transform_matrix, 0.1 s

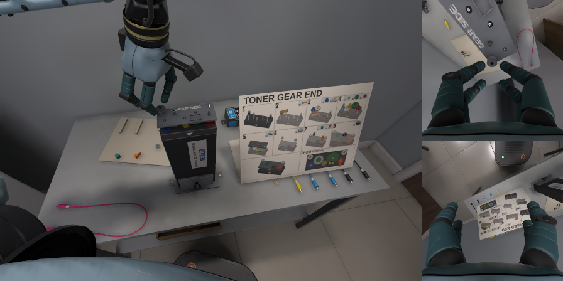R 362 -250 496, 0 0 -100, 0 100 0, 112, tips 19 -66 131, 19 66 131, -19 66 131, -19 -66 131. L 380 213 347, 4 26 -97, -99 15 0, 23, tips 18 20 131, 19 -20 132, -19 -20 131, -19 19 131. Base. Camera 125 19 593, 59 15 -79, 25 -97 0
right matrix: -1.000 0.000 -0.001 0.362 0.000 1.000 0.000 -0.250 0.001 0.000 -1.000 0.496; gripper: 0.112; thumb: 0.019 -0.066 0.131; index: 0.019 0.066 0.131; middle: -0.019 0.066 0.131; ring: -0.019 -0.066 0.131
left matrix: -0.140 -0.989 0.039 0.380 -0.956 0.146 0.255 0.213 -0.258 -0.001 -0.966 0.347; gripper: 0.023; thumb: 0.018 0.020 0.131; index: 0.019 -0.020 0.132; middle: -0.019 -0.020 0.131; ring: -0.019 0.019 0.131
base: 0.000 0.000 0.000

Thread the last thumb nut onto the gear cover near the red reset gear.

right matrix: -1.000 0.000 0.000 0.362 0.000 1.000 0.000 -0.250 0.000 0.000 -1.000 0.496
left matrix: 0.011 -1.000 -0.003 0.393 -0.966 -0.011 0.258 0.225 -0.258 0.000 -0.966 0.372; gripper: 0.025; thumb: 0.018 0.021 0.131; index: 0.019 -0.021 0.132; middle: -0.019 -0.021 0.131; ring: -0.019 0.021 0.131
